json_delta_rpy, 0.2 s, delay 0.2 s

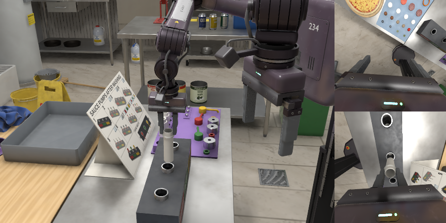R 489 -135 1054, 0 -1 -100, 90 -44 0, 30. L 457 344 1297, 0 0 -100, 0 -100 0, 110. Base. Camera 774 817 1601, -26 -86 -44, -96 29 -2

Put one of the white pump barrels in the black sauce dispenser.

{"right": {"position": {"x": 20.9, "y": 44.8, "z": 0.5}, "grip": 0.22}, "left": {"position": {"x": -0.1, "y": 0.4, "z": -0.1}}}
